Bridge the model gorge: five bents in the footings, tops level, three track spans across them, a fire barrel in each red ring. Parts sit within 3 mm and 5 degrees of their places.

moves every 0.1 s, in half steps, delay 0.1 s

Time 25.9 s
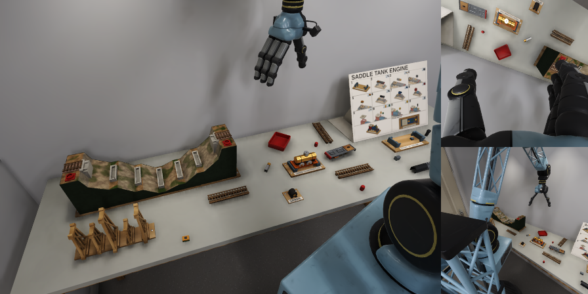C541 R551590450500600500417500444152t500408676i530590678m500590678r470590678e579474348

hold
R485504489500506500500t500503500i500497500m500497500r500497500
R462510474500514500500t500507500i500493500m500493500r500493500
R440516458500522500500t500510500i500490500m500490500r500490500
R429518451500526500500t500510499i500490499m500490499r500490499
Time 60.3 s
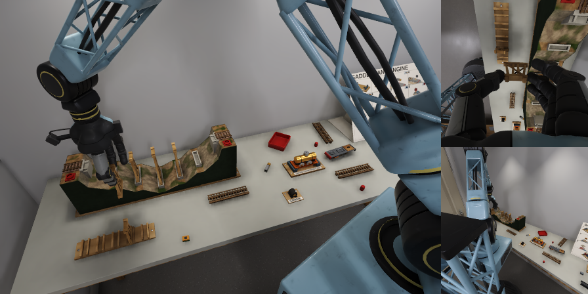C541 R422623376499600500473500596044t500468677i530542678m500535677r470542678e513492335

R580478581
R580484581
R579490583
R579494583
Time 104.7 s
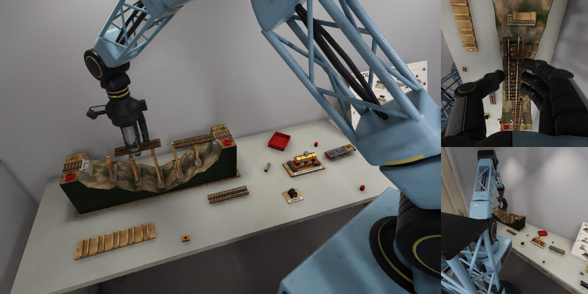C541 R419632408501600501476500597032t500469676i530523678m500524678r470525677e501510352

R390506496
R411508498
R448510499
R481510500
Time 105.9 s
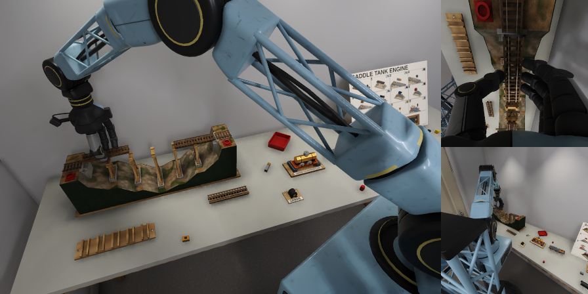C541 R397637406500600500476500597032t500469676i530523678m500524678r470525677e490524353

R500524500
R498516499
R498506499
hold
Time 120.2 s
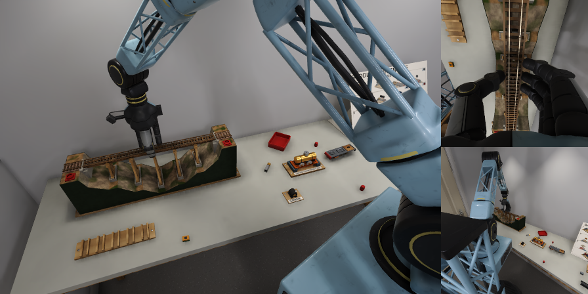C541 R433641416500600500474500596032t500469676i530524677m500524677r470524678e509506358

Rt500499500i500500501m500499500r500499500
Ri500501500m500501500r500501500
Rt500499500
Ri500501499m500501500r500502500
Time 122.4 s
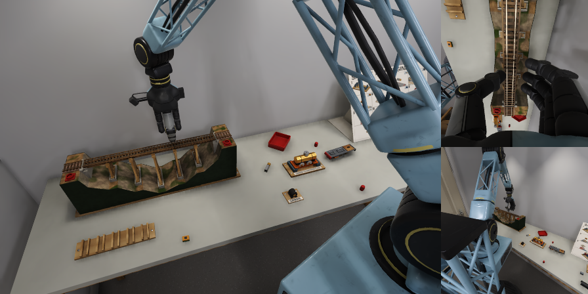C541 R457630425500600500474499597032t500471675i530529678m500527678r470526678e526494358

R612498530t500502500i500499500m500499500r500499500
R611500526t500501500
R612504524t500499500i500501500m500501500r500501500
R611506519t500502500i500499500m500499500r500499500
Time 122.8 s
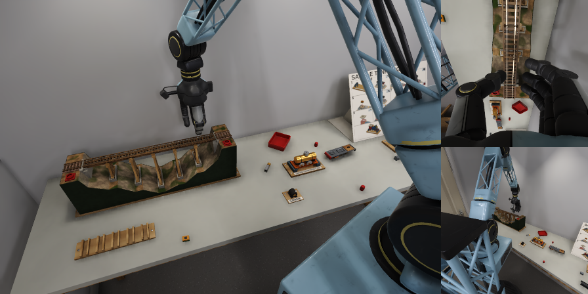C541 R480629431499600500474500597031t500472675i530528678m500526678r470526678e538488359

R614508516498498499500t500505499i500498500m500497500r500497500
R613510514t500508498i500496499m500496499r500496499
R614512510t500499500i500500501m500500501r500501500
R613512505t500497501i500501501m500501501r500502501
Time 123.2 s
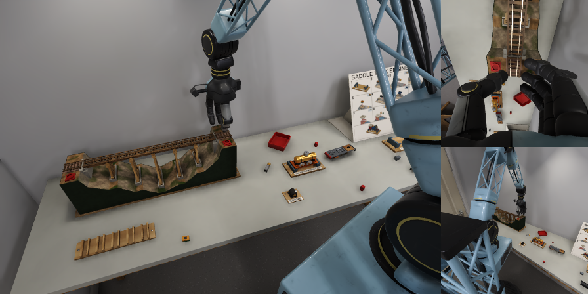C541 R503631434499600500473500596024t500476674i530526677m500524677r470523677e548485360

R613514499i500499501r500502501
R614514497i500498500
R612516495
R614518491
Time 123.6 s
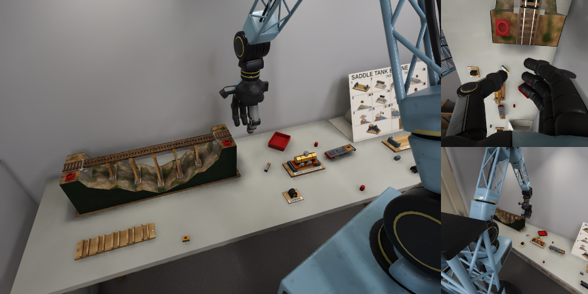C541 R526634434499600500473500596029t500473676i530526678m500525679r470526678e558482359

R613518486
R612518482
R611520478
R611522473
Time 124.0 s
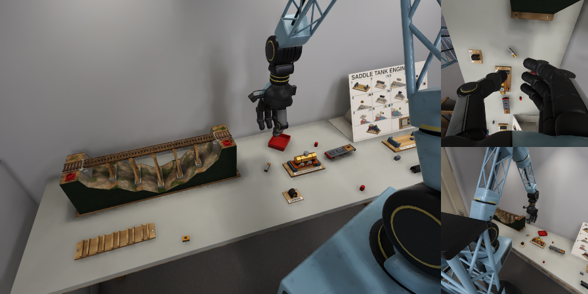C541 R549638431499600500473500596029t500473676i530526678m500525679r470526678e567480359

R609520471
R606520468
R605522463
R604524461
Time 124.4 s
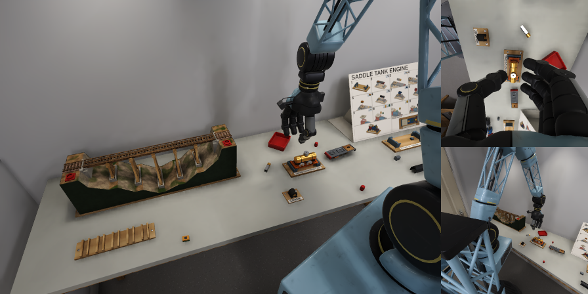C541 R571642425499600500473500596029t500473676i530526678m500525679r470526678e576478358

R605524459
R604524454
R603524452
R599526449
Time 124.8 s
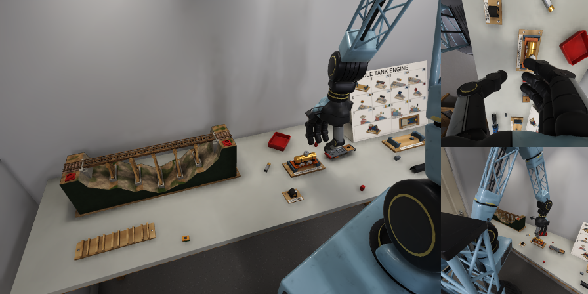C541 R592647416499600499473500596029t500473676i530526678m500525679r470526678e586478358

R598526446
R597528444
R597528442
R587528443500500500500
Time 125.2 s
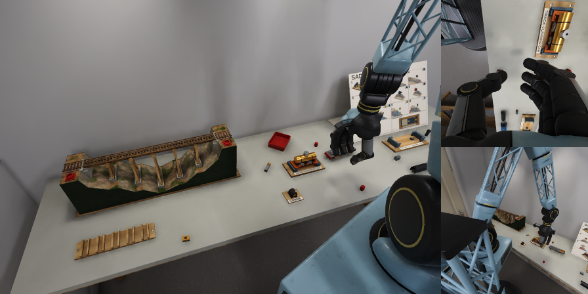C541 R612653405500600499473500596029t500473676i530526678m500525679r470526678e598479359

R571526453
R540522471
R514516490
R500510500
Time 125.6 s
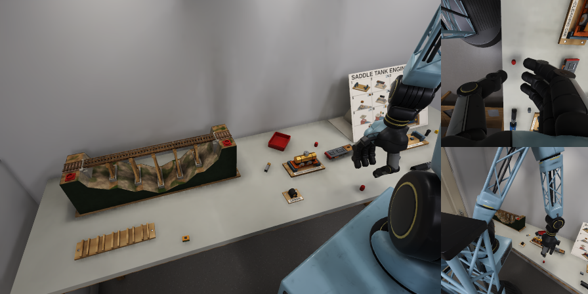C541 R624658397499600500473500596029t500473676i530526678m500525679r470525678e606481359

hold
hold
hold
hold
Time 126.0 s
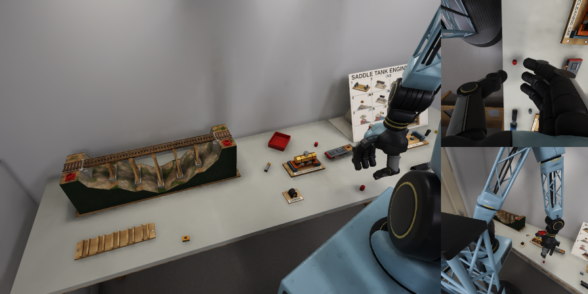C541 R624659397500600499473500596029t500473676i530526678m500525679r470525678e606481360

R500516500
R500536500502500499500
R500562500
R500574500
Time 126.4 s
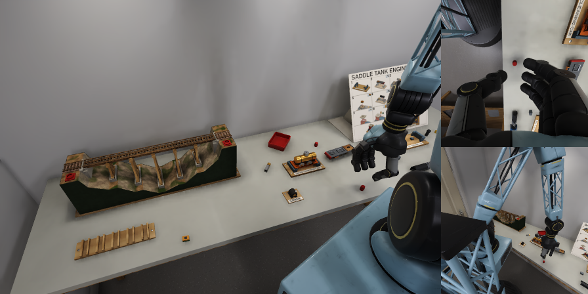C541 R624663397500600500473500596029t500473676i530526678m500525679r470526678e609485366

R500576500
R499566502
R500548500
R501530498
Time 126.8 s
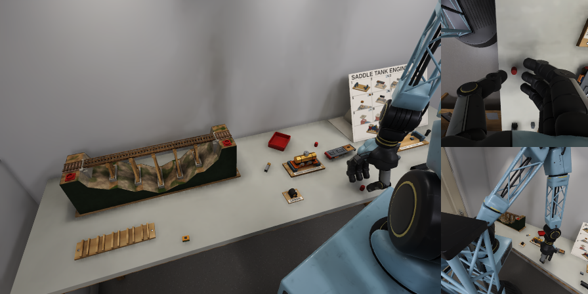C541 R624678397500600500473500596029t500473676i530526678m500525679r470526678e615496378

R501514498
hold
hold
hold
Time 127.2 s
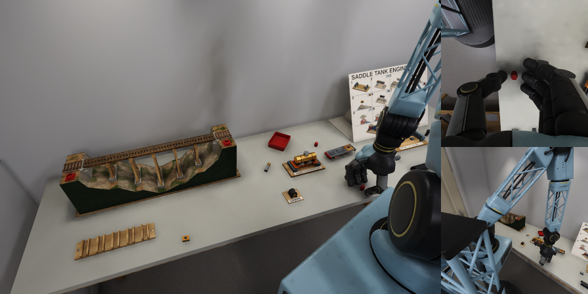C541 R624681397500600500473500596029t500473676i530526678m500525679r470525678e616497380

Rt500505500m500494499
Rt500506500
Rt500506499m500494498
Rt500506499m500495498
Rt500507499m500495498
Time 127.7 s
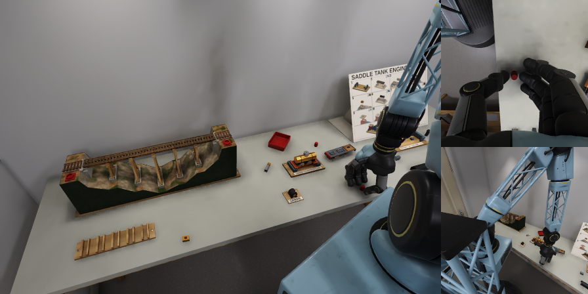C541 R624681397500600500473500596016t500479675i530526678m500519677r470525678e616497380

Rt500506499m500495498
Rt500506499m500495498
Rt500506499m500495498
hold
